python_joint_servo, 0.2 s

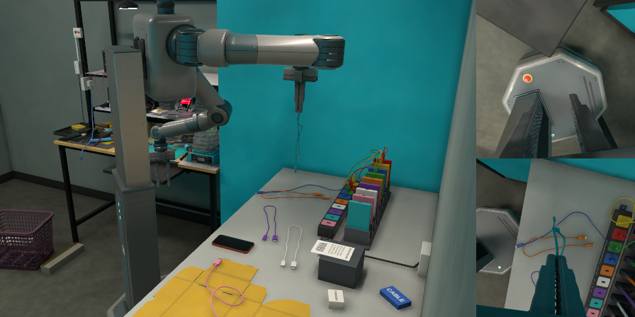R joints 89 39 -91 115 89 -89 32, 537 -161 1177, 0 0 -100, 70 -71 0, 3. L joints 40 -11 143 112 152 81 124, 85 328 736, -4 -23 -97, 99 -16 0, 40. Torso joints 935. Base. Camera -392 -1644 1605, 38 86 -35, 91 -41 0
right.servo_j([1.556, 0.672, -1.590, 2.014, 1.550, -1.550, 0.561])
right.gripper.move(0.003)
left.servo_j([0.704, -0.195, 2.488, 1.960, 2.648, 1.421, 2.161])
left.gripper.move(0.040)
torso.move(0.935)
base.move(0.000, 0.000, 0.000)

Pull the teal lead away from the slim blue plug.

right.servo_j([1.556, 0.673, -1.590, 2.014, 1.549, -1.550, 0.562])
right.gripper.move(0.005)
